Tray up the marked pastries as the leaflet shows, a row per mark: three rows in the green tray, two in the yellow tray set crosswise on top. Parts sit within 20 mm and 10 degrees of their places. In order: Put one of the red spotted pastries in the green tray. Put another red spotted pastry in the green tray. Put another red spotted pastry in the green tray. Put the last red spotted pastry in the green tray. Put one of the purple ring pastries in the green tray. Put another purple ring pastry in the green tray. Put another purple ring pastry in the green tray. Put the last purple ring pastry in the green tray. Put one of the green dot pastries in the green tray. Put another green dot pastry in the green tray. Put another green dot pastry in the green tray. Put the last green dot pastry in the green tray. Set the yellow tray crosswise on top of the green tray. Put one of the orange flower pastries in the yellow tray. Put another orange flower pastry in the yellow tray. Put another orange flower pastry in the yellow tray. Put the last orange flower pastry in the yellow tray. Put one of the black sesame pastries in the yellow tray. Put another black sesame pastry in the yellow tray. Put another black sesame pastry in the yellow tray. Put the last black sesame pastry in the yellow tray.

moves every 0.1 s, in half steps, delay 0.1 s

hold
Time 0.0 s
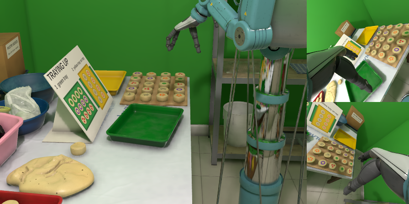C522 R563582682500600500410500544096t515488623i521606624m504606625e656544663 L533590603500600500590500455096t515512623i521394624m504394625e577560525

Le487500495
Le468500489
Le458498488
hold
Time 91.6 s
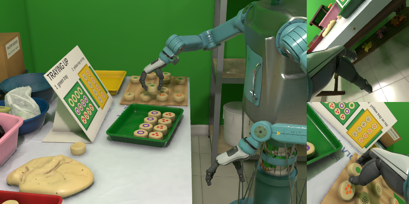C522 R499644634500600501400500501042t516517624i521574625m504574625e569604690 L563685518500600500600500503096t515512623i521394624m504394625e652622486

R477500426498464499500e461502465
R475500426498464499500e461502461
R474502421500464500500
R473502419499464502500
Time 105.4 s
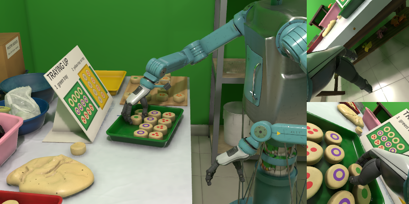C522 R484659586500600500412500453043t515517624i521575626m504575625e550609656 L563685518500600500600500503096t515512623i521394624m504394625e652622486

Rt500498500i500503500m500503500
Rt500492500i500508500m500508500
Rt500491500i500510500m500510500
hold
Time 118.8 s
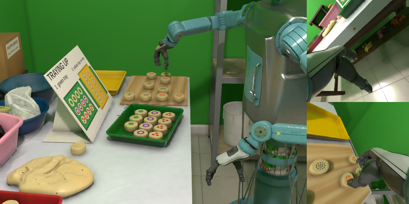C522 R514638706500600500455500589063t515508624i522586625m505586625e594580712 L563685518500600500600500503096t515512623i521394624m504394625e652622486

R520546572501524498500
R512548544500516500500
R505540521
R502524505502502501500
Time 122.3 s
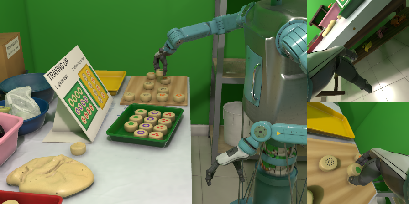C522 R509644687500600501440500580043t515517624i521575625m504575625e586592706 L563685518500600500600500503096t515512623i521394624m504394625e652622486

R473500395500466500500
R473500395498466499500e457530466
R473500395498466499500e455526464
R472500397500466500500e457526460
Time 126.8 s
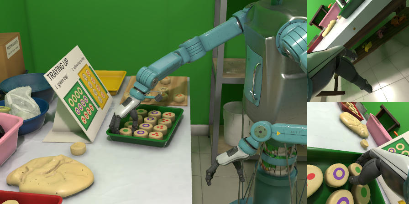C522 R475659558500600500412500453045t515516625i522577625m504577626e543597624 L563685518500600500600500503096t515512623i521394624m504394625e652622486

Rt500491500i500509500m500509500
hold
hold
hold
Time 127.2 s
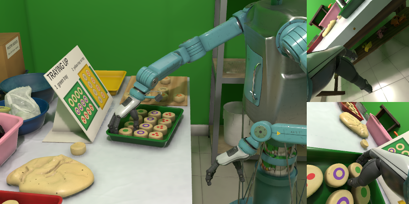C522 R475659558500600500412500453064t515507625i522586625m504586626e543597624 L563685518500600500600500503096t515512623i521394624m504394625e652622486

hold
R500490500
R500470500e487480513
R500454500e481466519
R500448500e481466517
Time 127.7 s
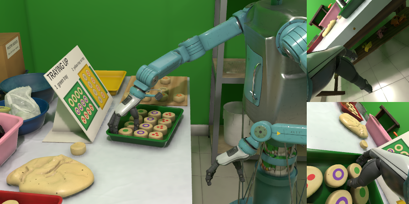C522 R475653558499600500412500453064t515507625i522586625m504586626e541593626 L563685518500600500600500503096t515512623i521394624m504394625e652622486

R500454500e487474513
R500466500
R501482498
hold
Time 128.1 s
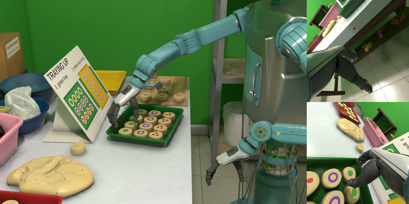C522 R475646557500600500412500453064t515507625i522586625m504586626e539590628 L563685518500600500600500503096t515512623i521394624m504394625e652622486

hold
hold
R500484517t500505500i500494500m500494500
R502472539t500510500i500488500m500489500
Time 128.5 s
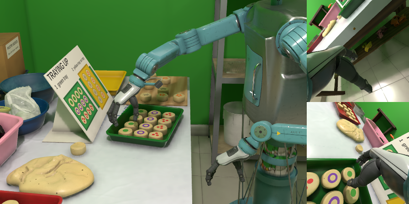C522 R475643560500600500412500453058t515509625i522583625m504583626e538589630 L563685517500600500600500503096t515512623i521394624m504394625e652622486

R501474570t500511500i500488500m500488500
R502484594t500511500i500488500m500488500
R502494604t500510500i500495500m500494500
R503498607t500503500i500496500m500496500e513496598
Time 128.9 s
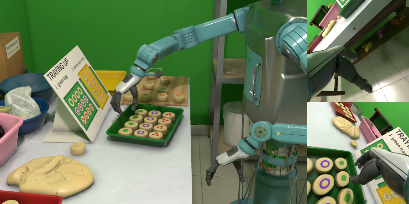C522 R475640579499600500412499453032t515523625i522570625m504570626e538589649 L563685518500600500600500503096t515512623i521394624m504394625e652622486

R502502606t500504500e517492593
R499500608t500503499i499496499m500497499
R497500607499506502500t500502500i500499500m500499500
R495500606499512504500t500501500
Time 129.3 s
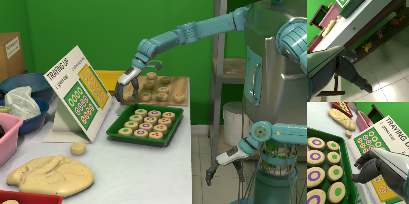C522 R475640602498600500410498456028t515525625i521568625m504568625e543588668 L563685518500600500600500503096t515512623i521394624m504394625e652622486

R495500606498516506500
R495500606500516506500
R495502608500518506500e540492562
R493500606497520508500e538490555
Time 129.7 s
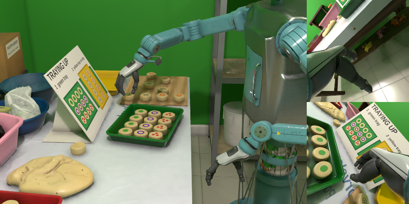C522 R474640623494600499406494466028t515525625i522568625m504568626e552588683 L563685518500600500600500503096t515512623i521394624m504394625e652622486

R491500607499520508500e541492552
R489500606499520508500e539494545
R487500606499520510500e539494541
R487502606499520510500e536494536
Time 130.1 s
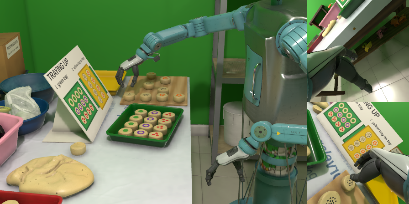C522 R471640648486599499403486482028t515525625i522568625m504568626e560586693 L563685518500600500600500503096t515512623i521394624m504394625e652622486

R487502606499520508500
R485500605499520508500
R483502604499520510500
R483504606499520510500
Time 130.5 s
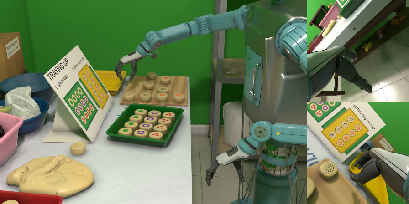C522 R467641671479598501402479497028t515525625i522568625m504568626e567586698 L563685518500600500600500503096t515512623i521394624m504394625e652622486

R481510604497518508500
R481514599497518508500
R483520587500514506500
R487526569501510504500
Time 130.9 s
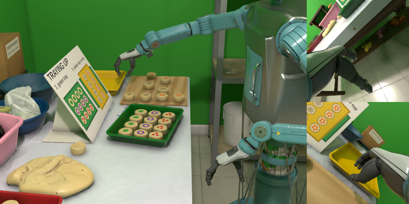C522 R464644689475597502403475507028t515525625i522568625m504568626e569586699 L563685518500600500600500503096t515512623i521394624m504394625e652622486

R490526541501506504500e492504493
R496522518
R498512506
R499506502
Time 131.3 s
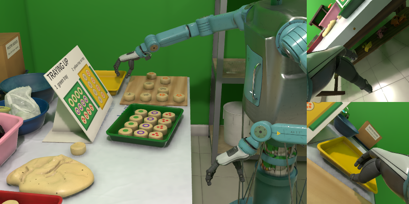C522 R463648695474596503404473510028t515525625i522568625m504568626e568587698 L563685518500600500600500503096t515512623i521394624m504394625e652622486

hold
hold
hold
Re503514497
Re506528494
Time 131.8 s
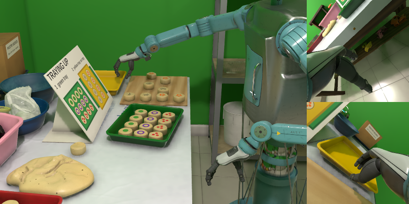C522 R462648695474596503404473510028t515525625i522568625m504568626e568588698 L563685518500600500600500503096t515512623i521394624m504394625e652622486

Re507534492
Re508534490
Re506536487
Re505538485
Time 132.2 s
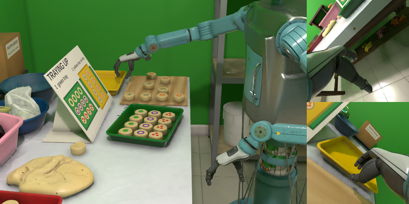C522 R462648695474596503404474510028t515525625i522568625m504568626e570596696 L563685518500600500600500503096t515512623i521394624m504394625e652622486

R500500500e504538482
Re503538478
Re500538475
Re499538472
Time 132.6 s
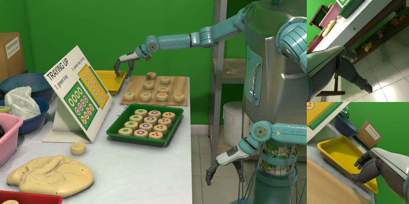C522 R462648695474596503404474510028t515525625i522568625m504568626e570604691 L563685518500600500600500503096t515512623i521394624m504394625e652622486

Re498538468
Re495538465
Re492536461
Re489532458
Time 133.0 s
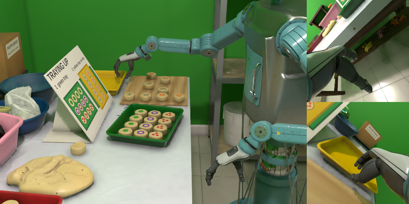C522 R462648695474596502404474510028t515525625i522568625m504568626e570612684 L563685518500600500600500503096t515512623i521394624m504394625e652622486

Re488530456
Re485526452
Re482522449
Re481516456
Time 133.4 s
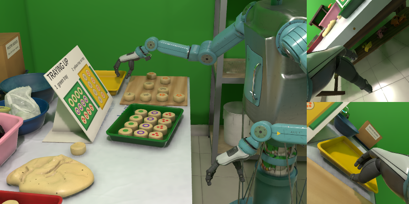C522 R462648695474596502404473510028t515525625i522568625m504568626e567617674 L563685518500600500600500503096t515512623i521394624m504394625e652622486

R500502500501502498500
hold
hold
hold
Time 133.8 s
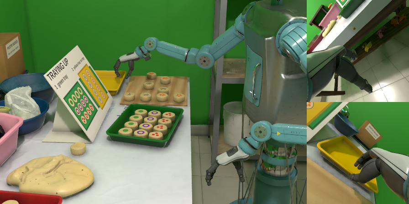C522 R463648695474597503404474510028t515525625i522568625m504568626e565618671 L563685518500600500600500503096t515512623i521394624m504394625e652622486

R494520498
R488540498
R486546497
R489536501
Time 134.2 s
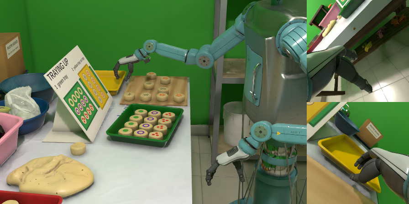C522 R461654695474597503404474510028t515525625i522568625m504568626e564618670 L563685518500600500600500503096t515512623i521394624m504394625e652622486

R494526500
R496516501
R497508501
hold
